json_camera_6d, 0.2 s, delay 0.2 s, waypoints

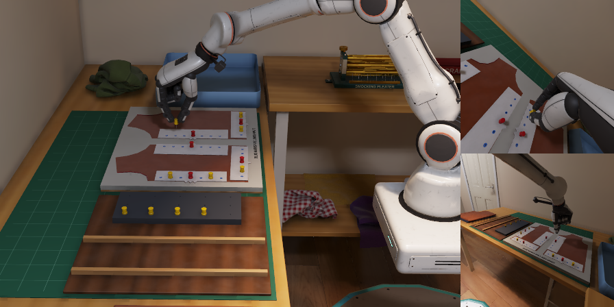R -152 -104 1731, -4 83 56, -100 -4 -2, 0, tips 21 53 176, 23 80 178, 9 64 89, -15 60 80, -31 59 72. Base. Camera 785, 1 -89 -46
{"arm": {"position": [-0.152, -0.104, 1.731], "rotation": [-0.003, 0.557, -0.831, -0.999, -0.037, -0.021], "gripper": 0.000, "thumb": [0.021, 0.053, 0.176], "index": [0.023, 0.080, 0.178], "middle": [0.009, 0.064, 0.089], "ring": [-0.015, 0.060, 0.080], "little": [-0.031, 0.059, 0.072]}, "base": [0.000, 0.000, 0.000]}

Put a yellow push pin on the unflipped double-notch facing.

{"arm": {"position": [-0.158, -0.091, 1.756], "rotation": [-0.010, 0.560, -0.829, -0.999, -0.049, -0.021], "gripper": 0.000, "thumb": [0.023, 0.071, 0.170], "index": [0.026, 0.063, 0.171], "middle": [0.009, 0.064, 0.089], "ring": [-0.015, 0.061, 0.079], "little": [-0.030, 0.059, 0.073]}, "base": [0.000, 0.000, 0.000]}
